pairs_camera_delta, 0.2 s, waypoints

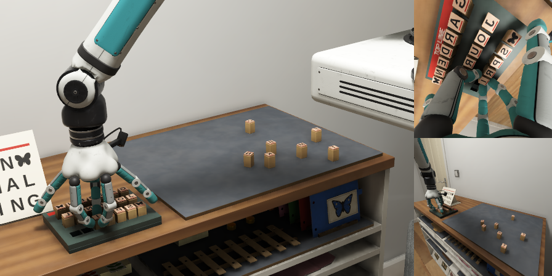R -205 144 1181, 4 93 36, 12 36 -93, 20, tips 0 -17 147, 105 -34 136, 11 15 147, -10 14 147, -108 -35 134. Base. Camera 1444, -4 -93 -36

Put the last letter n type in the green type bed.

grip=+5 thumb thumb_x=+0 thumb_y=-4 thumb_z=+0 index index_x=+1 index_y=+0 index_z=+0 middle middle_x=+2 middle_y=+3 middle_z=+0 ring ring_x=-2 ring_y=+3 ring_z=+0 little little_x=+0 little_y=-1 little_z=+0 | base forward=+0 left=+0 turn_left=+0.0
